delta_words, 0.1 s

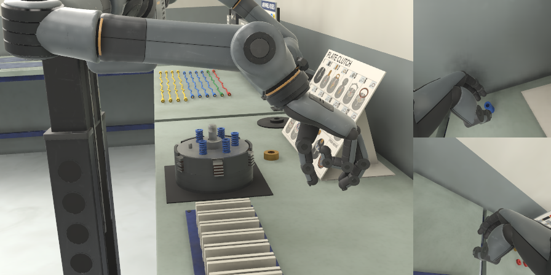R 171 292 728, -1 100 1, 98 1 -21, 29, tips 17 24 124, 26 70 125, 6 70 125, -13 40 67. L 375 432 1733, 6 98 -19, -94 -1 -34, 31, tips 17 -23 124, 26 -71 125, 6 -70 124, -13 -40 67. Base. Camera 493, -1 29 96, 100 4 0

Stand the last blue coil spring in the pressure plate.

R right 0t500500500i500501500m500499500r500500500 L right 1 near 1 tipaway 0t500500500i500500500r500500499 B500500500
